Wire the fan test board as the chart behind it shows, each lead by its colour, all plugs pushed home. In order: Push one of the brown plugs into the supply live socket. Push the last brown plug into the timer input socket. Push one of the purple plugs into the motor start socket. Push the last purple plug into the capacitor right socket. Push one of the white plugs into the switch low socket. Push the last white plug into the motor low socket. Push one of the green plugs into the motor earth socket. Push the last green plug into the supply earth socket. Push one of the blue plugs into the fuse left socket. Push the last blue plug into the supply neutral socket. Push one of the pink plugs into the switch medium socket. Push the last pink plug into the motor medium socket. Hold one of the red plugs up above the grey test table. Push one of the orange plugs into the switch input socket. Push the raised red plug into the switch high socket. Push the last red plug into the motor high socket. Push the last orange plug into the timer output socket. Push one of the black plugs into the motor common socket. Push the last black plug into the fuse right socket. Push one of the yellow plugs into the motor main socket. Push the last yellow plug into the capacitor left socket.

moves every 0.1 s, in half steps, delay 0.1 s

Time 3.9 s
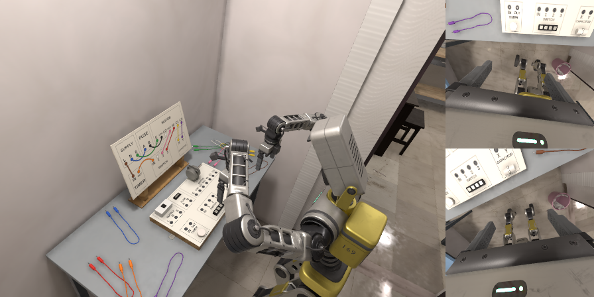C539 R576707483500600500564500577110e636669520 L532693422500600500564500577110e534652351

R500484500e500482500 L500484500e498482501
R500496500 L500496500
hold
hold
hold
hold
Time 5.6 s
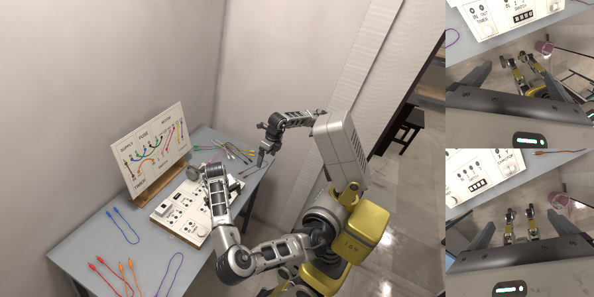C539 R576706483500600500564500577110e636666520 L529709419531590531583459538110e532675332

L482554466547522500500
L481552460547516507500
L478550455546512514500
L477548449541508521500
Re500500500 L478546442534504525500e573532438
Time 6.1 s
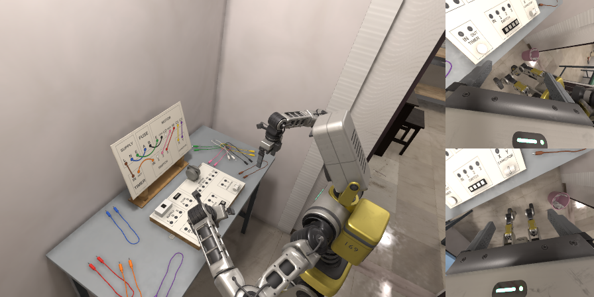C539 R576706483500600500564500577110e636666520 L523723409534572560589454505110e546690314

L479542436529500530500e575518446
L480538433521498532500e579506449
L483532434517496532500e572504461
L485528438510496531500e565498470
L488522443506496528500e558492476
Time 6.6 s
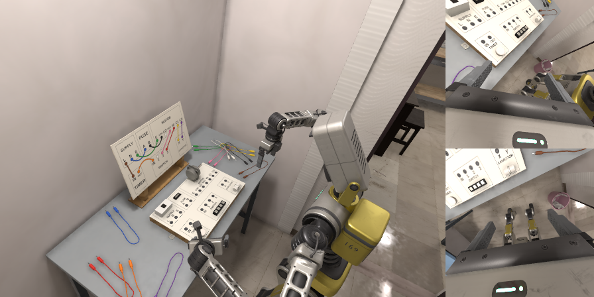C539 R576705483500600500564500577110e636666520 L518734392515564575598480498110e566693302

L491518450502498526500e550486480
L493514458500498521500e542486485
L496508468499498514500e529492491
L499504480500498509500e520494494
L498502492e508496498
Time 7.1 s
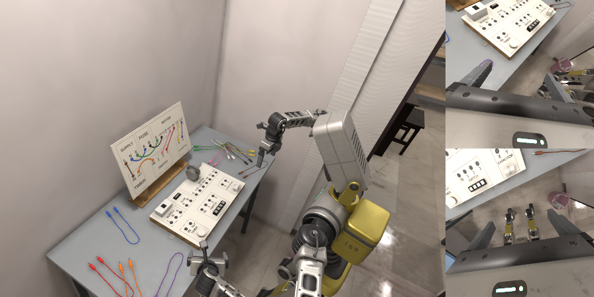C539 R576706483500600500564500577110e636666520 L517737380500564577600499500110e576690298

L499502498
hold
hold
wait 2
R500502496496502500500
R502504490490502498500
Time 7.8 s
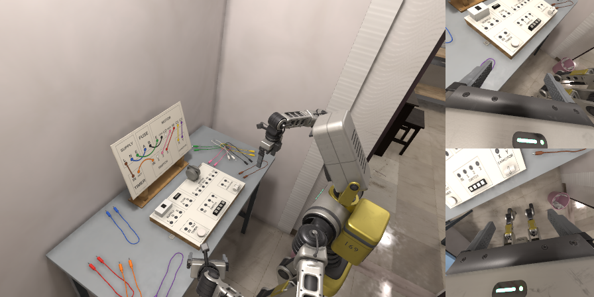C539 R576706483500600500564500577110e636667520 L516738380500564577600500501110e576690298

R506506486484504500500e510504506
R508508480478506501500e518504508
R506508474472510499500e519506510
R505506468465512498500e520512512
R505502463461516498500e525512514
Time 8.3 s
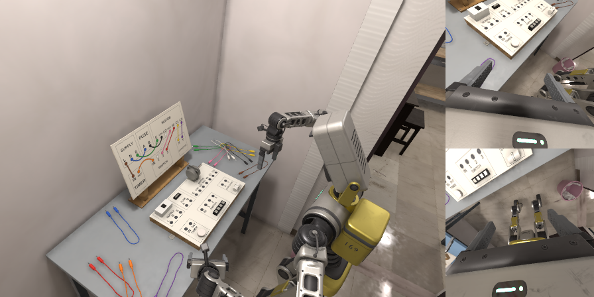C539 R577707478500598480569514571110e640668523 L517738380500564577600500501110e576690298

R506496460456520499500e530512513
R502488458449524498500e533516514
R499478460444528498500e538520516
R495468464439534496500e542520516
R487458471435538494500e544522515
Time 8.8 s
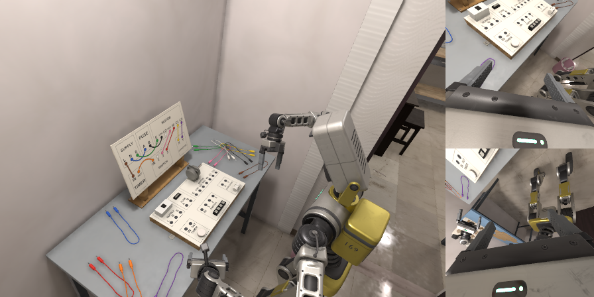C539 R578704467492580440582539542110e650673527 L516738380500564577600500501110e576690298

R477450483433544493500e548520513
R469440501429550490500e550526512
R462436523425556488500e553526510
R455436547424562484500e558522507
R452442576422566481500e564522505
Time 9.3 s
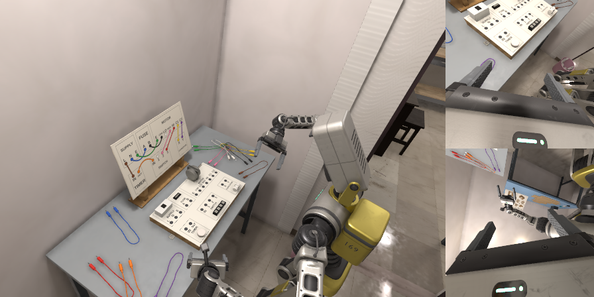C539 R570689467462532413589537474110e663678529 L516738380500564577600500501110e576690298

R452454605422570476500e564526502
R455472633420574473500e563524498
R467498654418576469500e565524495
R483528672416576466500e568526491
R504560682416576461500e568522487
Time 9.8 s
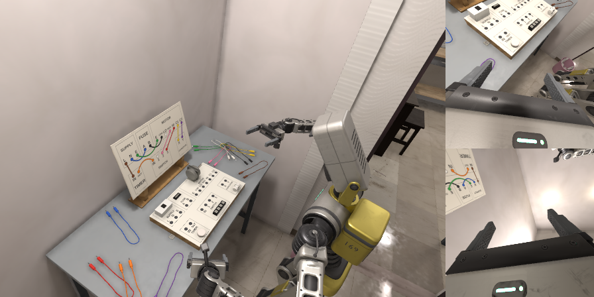C539 R559683500414493449551474418110e680685529 L516738380500564577600500501110e576690298

R528590680416576457500e566518483
R554618669414574453500
R581642647413572451500
R606656618415568450500
R624652588416564454500e561510470
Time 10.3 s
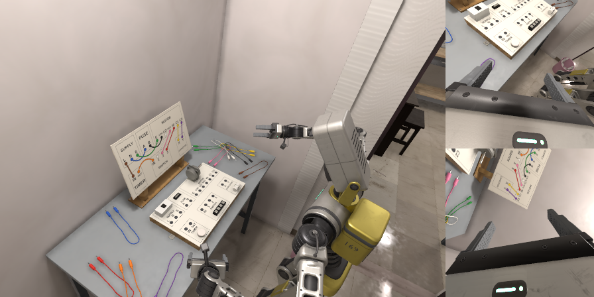C539 R573712544403520513476413458110e698688523 L516738380500564577600500501110e576690298

R631628559420558461500
R631594537424552473500
R623560518432548482500
R615544502434544487500e559502457
R603534486436538491500e553498456
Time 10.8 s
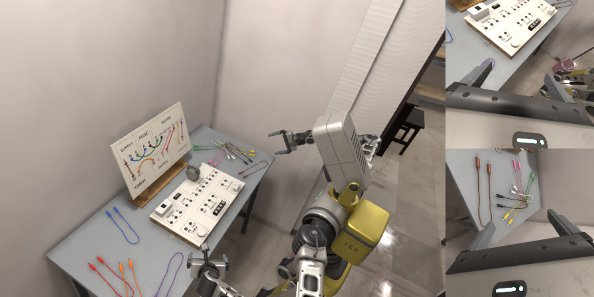C539 R607739555425560527451422539110e714691512 L517738380500564577600500501110e576690298

R594526472439532496500e549496456
R582516463443528499500
R570506458445524500500
R557498454449520502500
R548494454454516507500
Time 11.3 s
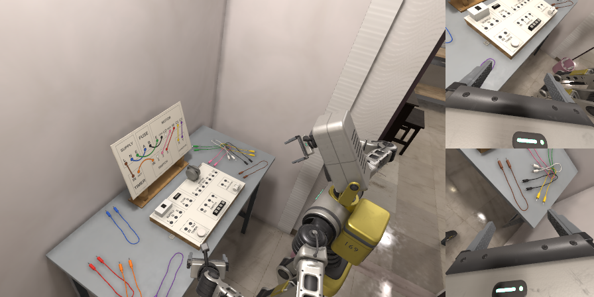C539 R629744546432573509467458585110e726690500 L516738380500564577600500501110e576690298

R542488455459514508500
R535484459463512506500
R528482463467508506500
R521482468474506507500
R518484474479506507500
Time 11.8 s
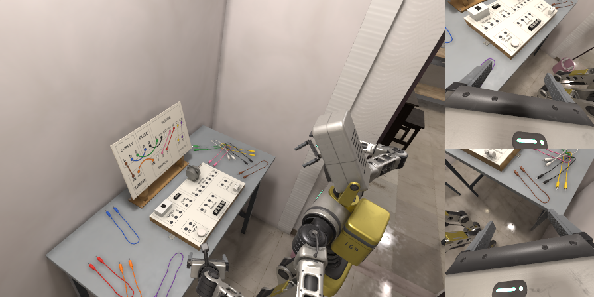C539 R639741535428569492479489597110e732691490 L516738380500564577600500501110e576690298

R514486479483504507500
R508490485487502505500
R504494491492502502500
R503496496
R502498499498500501500
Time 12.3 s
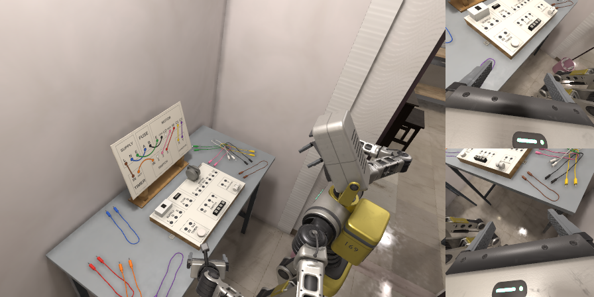C539 R642738531425565487482500598110e733691487 L516738380500564577600500501110e576690298

hold
hold
hold
B505500503
B516500511
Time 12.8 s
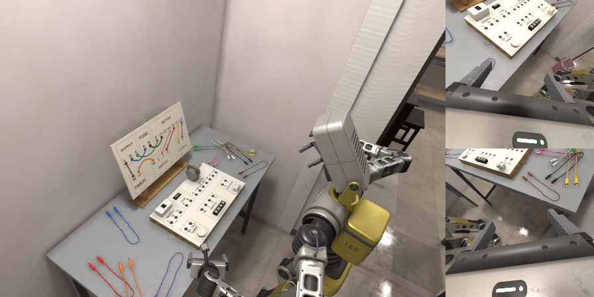C539 R642737531424564486482500598110e733691488 L516738380500564577600500501110e576690298

B532501521
R495502503 B546501529
L496502502 B555501534
B558502537
B555502536
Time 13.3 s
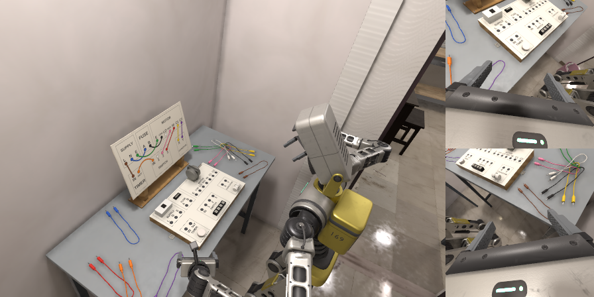C539 R609738545426564478472500596110e704691511 L501738381491564576599500511110e568690306

R499500498 B548502531
B536501524
B521500514
hold
R506498498 L504498499
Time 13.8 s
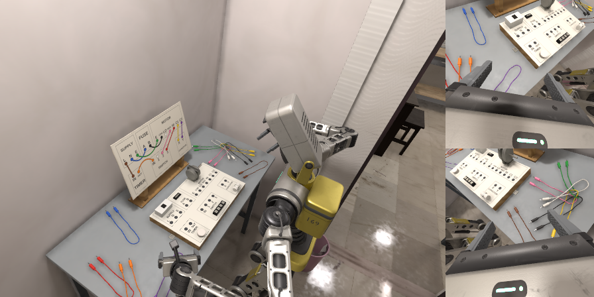C539 R585738552429564473465500593110e683691526 L489738381486564575598500519110e563690311

hold
hold
hold
hold
hold
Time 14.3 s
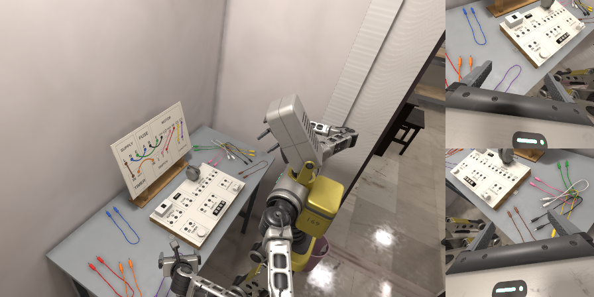C539 R586738552428564473465500594110e684691526 L490738381486564575598500519110e563690311

E494505
E477518
E458533
E451539
E463529
hold
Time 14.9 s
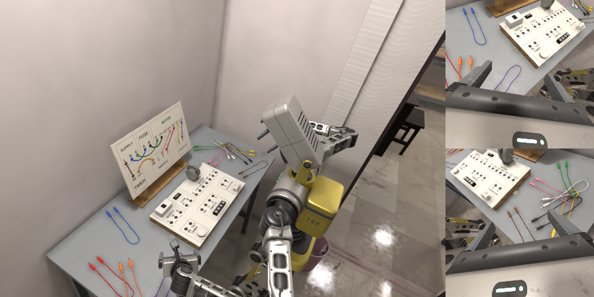C539 R586738552428564473465500594110e684691526 L490738381486564575598500519110e563690311

hold
hold
hold
hold
hold
R498502501501506497460
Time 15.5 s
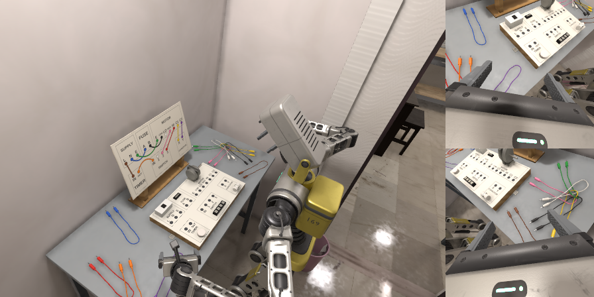C539 R586738552428564473465500594110e684691526 L490738381486564575598500519110e563690311

R497504499501512493460
R495506498501522486460
R491510500503534477466
R491514500503544469500
R490516499502552467500
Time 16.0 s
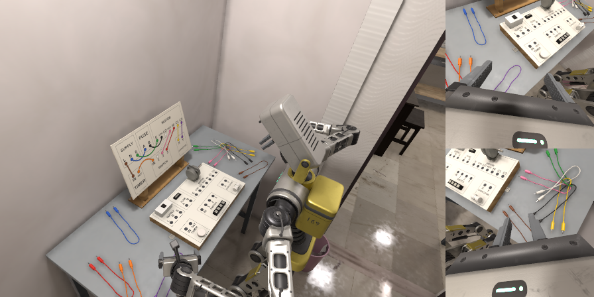C539 R584740552436576491489502599036e683684526 L490738381486564575598500519110e563690311

R489516497499554466500e468452532
R488514495497554465500
R490514494492556465500
R491514496490558466500
R492514493486558467500
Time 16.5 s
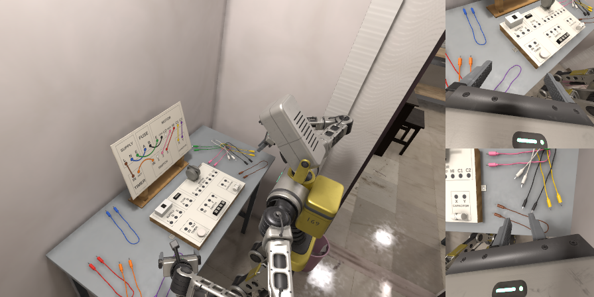C539 R581744550468594514543502590036e672680538 L490738381486564575598500519110e563690311

R492514491481558467500
R492512486476558470500
R491512484475558473500
R490512483473558476500
R487512482469558478500
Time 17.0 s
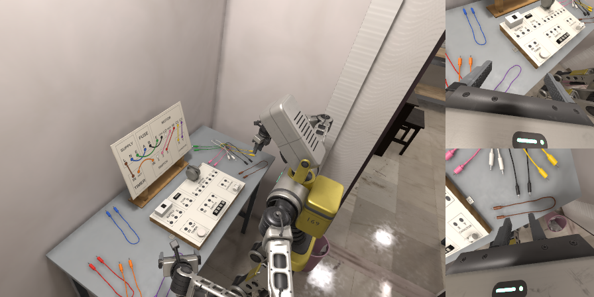C539 R579747547495600503580502560036e654690550 L490738381486564575598500519110e563690311

R485510481467558482500
R484510479466556485500
R482510480465556490500
R480508481464556493500
R478506480464556497500
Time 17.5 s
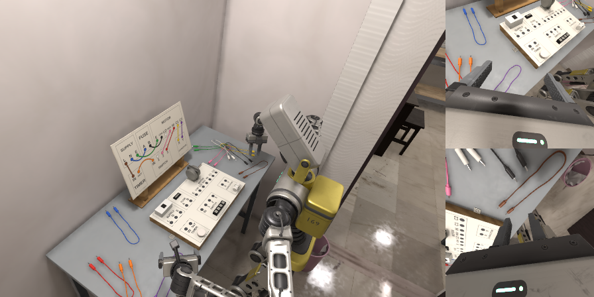C539 R574750541500595467600502505036e646695553 L490738381486564575598500519110e563690311

R478506480463556500500
R476506481464556504500
R472506483464556509500
R471506484467556514500
R472506486468556516500
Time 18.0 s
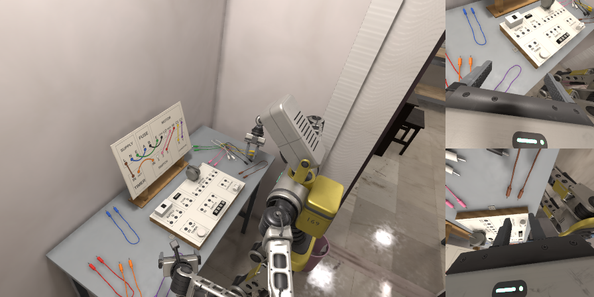C539 R568751537474580447591502459036e651693551 L490738381486564575598500519110e563690311

R473510488470554519500
R475516491474550519500
R481532495480538514500
R487548498485526511500
R493560499492514507500
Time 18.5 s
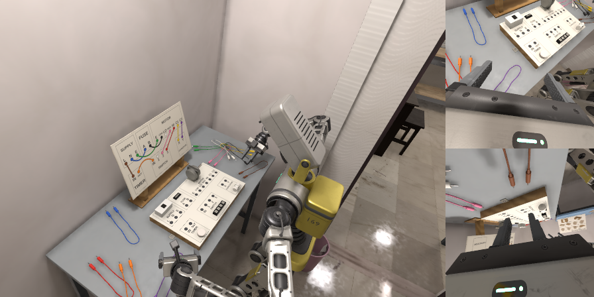C539 R562758535443563447568500427036e656691549 L490738381486564576598500519110e563690311

R497564499
R499550498
R499532498
R500516500
R500508500
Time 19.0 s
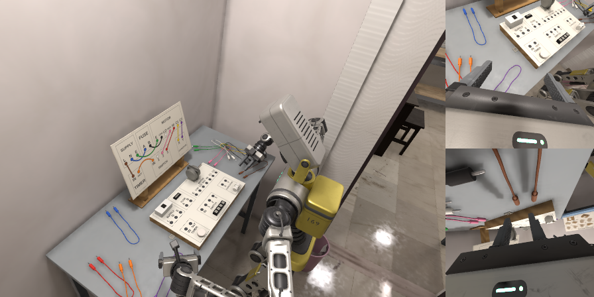C539 R561769535441562448566500425036e653696550 L490738381486564575598500519110e563690311

R500502500500502500500
hold
R500500500500500500500
R500500500
R500500500500500500485
R500508500500502500500
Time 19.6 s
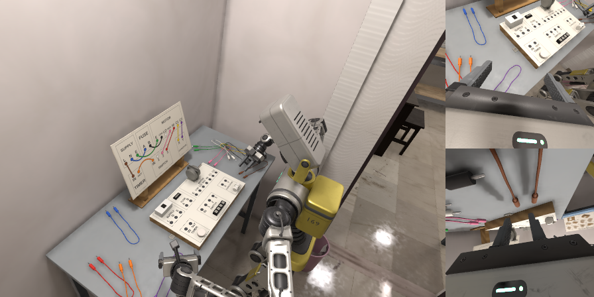C539 R561770535441562448566500425036e653696550 L490738381486564575598500519110e563690311

R502520499500504500500
R502532499
R502536499500502500500
R500530500
R500522500500502500500
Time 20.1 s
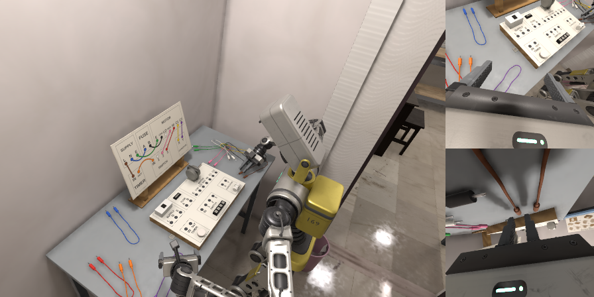C539 R562776534440561449564500423021e651699551 L490738381486564575598500519110e563690311

hold
R500504500
hold
R500500500500500500479
hold
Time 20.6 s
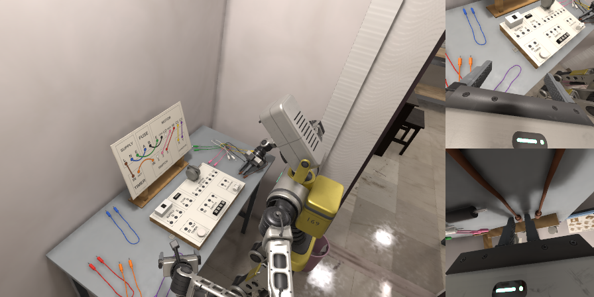C539 R561778535439561450564500423018e650700551 L490738381486564575598500519110e563690311

hold
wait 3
R500492500
R500482500
R499466498502498499500
R496454493503496498500
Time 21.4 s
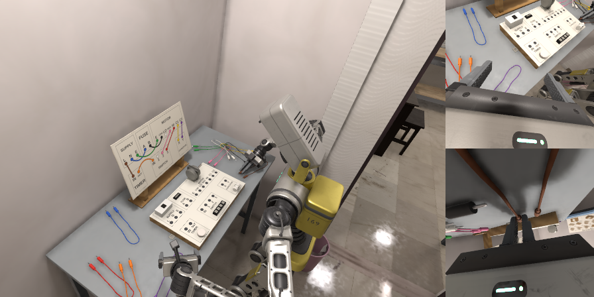C539 R561775535440562450564500423010e652698551 L490738381486564575598500519110e563690311

R486448480506488494500
R475450464511478491500
R461458444517464486500e459510516
R452466431524454482500e428524522
R443472424530450481500
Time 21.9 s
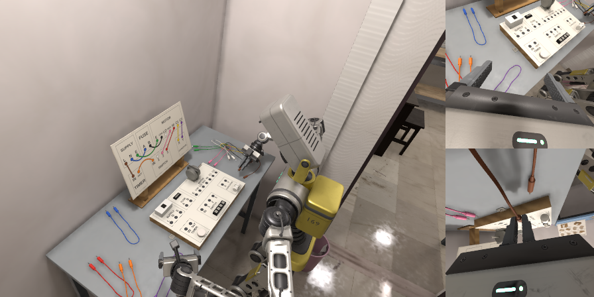C539 R555764525455571446578502438010e644698553 L490738381486564575598500519110e563690311

R442476420533448481500
R440474421535448485500
R439472424537448488500
R439474424536448491500
R437476425536448496500
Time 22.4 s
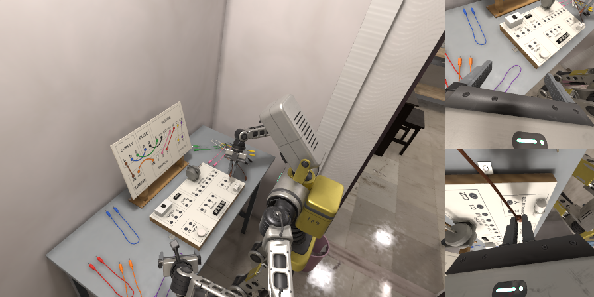C539 R540756505491591459598502482010e607704554 L490738381486564575598500519110e563690311

R435482424538446499500e350478449
R432486424539446503500e357470433
R431490422536446507500e370472419
R428492421534448511500e389476413
R425494420534448515500e400472405
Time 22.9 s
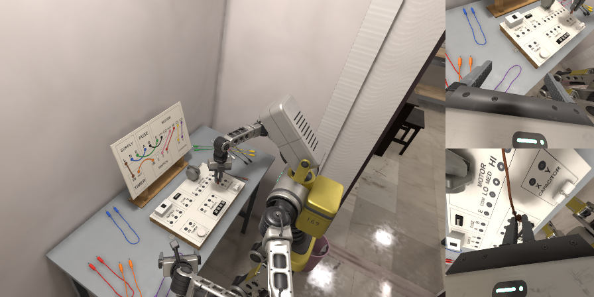C539 R522752485502600492595501531010e571698535 L490738381486564575598500519110e563690311

R423494420531446519500
R423492420531446522500
R420490419528446526500
R419492417526446529500
R418492415522446531500e465480414
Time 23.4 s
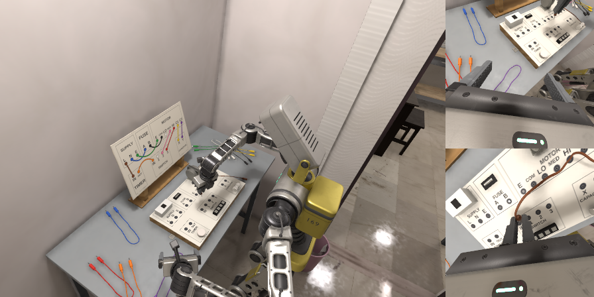C539 R499750461477596518565501576010e553692509 L490738381486564575598500519110e563690311

R417492414520446532500
R419492413516448532500
R428502421512452530500
R439516433508458527500
R456534451505470520500e497520465
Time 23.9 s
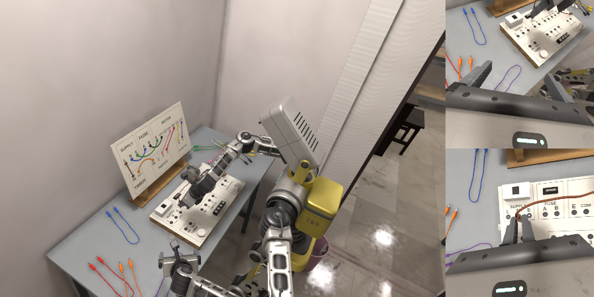C539 R479750440445582515526500597010e549692491 L490738381486564575598500519110e563691311

R473548469502482512500
R488552486
R498550497
R500534500
R501522502
